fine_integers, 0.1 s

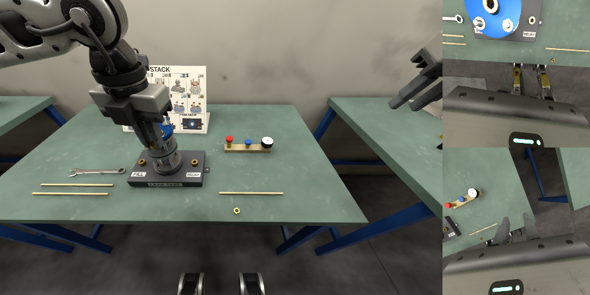R 401 -390 1125, 25 -5 -97, -20 -98 0, 29. L 356 149 1058, 1 0 -100, -17 -98 0, 17. Base. Head 0 46. Camera 121 0 1281, 70 0 -72, 0 -100 0
40132,-38979,112512,30735,-3069,4033,2885,35614,14925,105791,-31291,2723,-123,1654,0,0,0,-14,8002

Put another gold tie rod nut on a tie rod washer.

40118,-38990,112479,30731,-3074,4029,2885,36867,16774,107039,-31242,-3161,-33,1320,25,-1,1,-4,8002
